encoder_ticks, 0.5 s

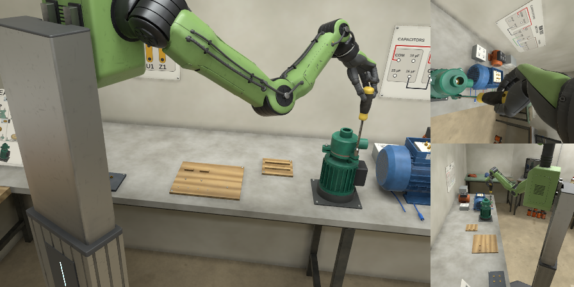R joints 41 31 80 -86 -15, 609 -492 383, -15 -51 -85, 98 -18 -6, 27, tips 15 24 124, 25 66 126, 6 65 125, -10 41 58. Torso joints 923. Base. Camera -530 -760 767, 72 52 -46, 60 -80 2
2511,2403,2955,1069,1882,27,15,24,124,25,66,126,6,65,125,-10,41,58,923,0,0,2048

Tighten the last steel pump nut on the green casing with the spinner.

2604,2412,2825,972,2308,11,16,39,120,23,57,124,6,60,123,-10,42,57,923,0,0,2048
